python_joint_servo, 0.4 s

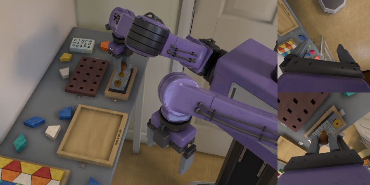R joints 127 1 -83 133 85 -72 162, 155 -541 95, 0 0 -100, -100 -5 0, 32. L joints 132 5 76 82 99 108 -143, 419 -68 279, 0 0 -100, 0 100 0, 94. Torso joints 728. Camera 821 213 973, -50 -49 -71, -73 68 5
right.servo_j([2.214, 0.013, -1.453, 2.316, 1.476, -1.253, 2.834])
right.gripper.move(0.032)
left.servo_j([2.311, 0.086, 1.333, 1.426, 1.719, 1.883, -2.501])
left.gripper.move(0.094)
torso.move(0.728)

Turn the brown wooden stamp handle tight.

right.servo_j([2.217, 0.010, -1.454, 2.318, 1.473, -1.253, 2.802])
right.gripper.move(0.047)
